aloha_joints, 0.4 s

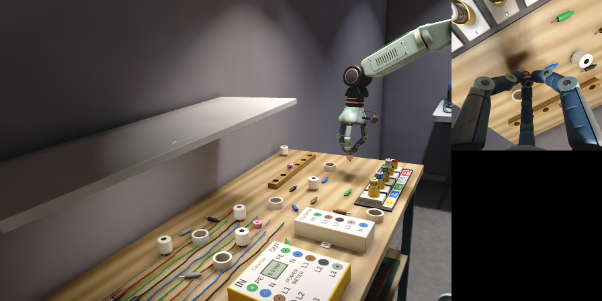R joints 11 12 95 14 62 -50, 468 -39 114, 4 18 -98, 83 54 13, 16, tips 0 -15 146, 15 8 146, -13 8 146. Torso joints 164. Base. Camera 114 1143 514, 58 -76 -30, -81 -58 -9
[0.183, 0.207, 1.662, 0.247, 1.087, -0.877, 0.11, 0.000, -0.015, 0.146, 0.015, 0.008, 0.146, -0.013, 0.008, 0.146, 0.164, 0.000, 0.000, 0.000]

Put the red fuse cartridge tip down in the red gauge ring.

[0.375, 0.063, 1.868, 0.277, 1.071, -1.170, 0.01, 0.000, 0.000, 0.138, -0.006, -0.003, 0.133, 0.007, -0.004, 0.133, 0.164, 0.000, 0.000, 0.000]
